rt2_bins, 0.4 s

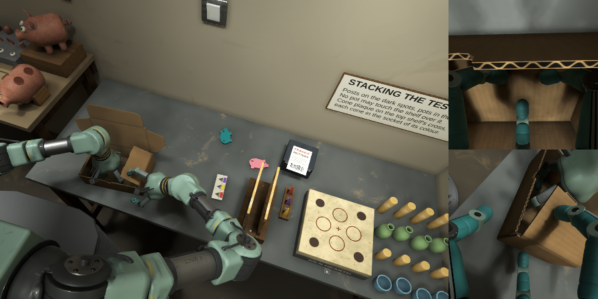R 414 -68 74, 7 81 -59, 98 6 21, 87, tips 0 -52 147, 45 26 146, -44 26 147. L 458 69 2, 1 -1 -100, -53 84 -1, 45, tips 0 30 132, 26 -14 132, -27 -17 132. Base. Camera 34 -431 1034, 54 10 -84, 26 -96 6

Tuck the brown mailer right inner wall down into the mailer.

0 132 135 127 133 128 84 98 128 128 128 128 128 128 128 128 128 128 128 128 128 128 128 146 128 128 128 129 127 127 128 129 128 128 128 128
